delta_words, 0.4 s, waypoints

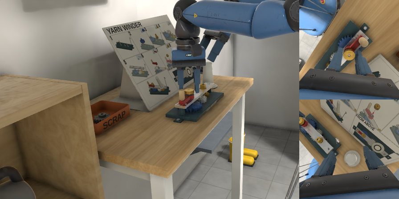R 188 235 1098, -52 83 -21, -38 -1 93, 74. L 97 281 863, -1 100 0, -100 -1 4, 36. Base. Camera 357, -3 33 94, 100 8 0

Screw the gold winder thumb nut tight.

R right 0 L down 1 ccw 51 B500500500
